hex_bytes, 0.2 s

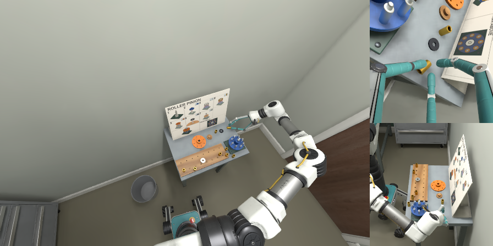R 335 882 507, -70 72 1, -35 -35 87, 21, tips 0 -16 199, 15 9 200, -14 8 200. Base. Camera 1724, 0 86 52, 100 1 0

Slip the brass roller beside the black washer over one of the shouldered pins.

7B57D486E800800800D3B8007BF80D8338188017CD825801800800800
